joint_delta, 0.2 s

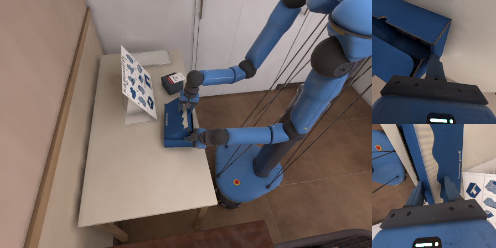R joints -32 17 89 -4 -97 114, 505 32 160, 18 2 -98, 98 12 18, 50. L joints 7 -15 102 30 -50 -11, 479 175 94, 65 -31 -70, 3 92 -39, 0. Torso joints 776. Base. Camera 463 743 1002, 3 -59 -80, -100 -8 3

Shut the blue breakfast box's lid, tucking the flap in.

R481450529462586518497 L493509480491510505501 T499 B500500500
